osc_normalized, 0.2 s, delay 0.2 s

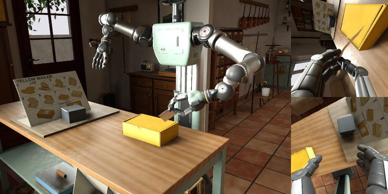R 485 -277 329, 37 2 -93, -27 -95 -13, 93, tips 0 -56 145, 23 54 147, 0 54 147, -23 54 147. L 577 335 194, 34 -85 -39, -15 36 -92, 0, tips 0 4 143, 23 -5 145, 0 -10 147, -23 -1 144. Base. Camera 1407 923 510, -72 -65 -25, -66 75 -3

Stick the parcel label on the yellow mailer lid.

[0.044, 0.322, -0.146, 0.040, 0.049, 0.081, -0.03, 0.000, 0.015, 0.000, 0.000, -0.044, 0.000, 0.000, -0.043, 0.000, 0.000, -0.047, 0.000, -0.021, -0.289, -0.065, 0.119, -0.003, -0.267, 1.00, 0.000, 0.000, 0.000, 0.000, 0.000, 0.000, 0.000, 0.000, 0.000, 0.000, 0.000, 0.000, 0.000, 0.000, 0.000]
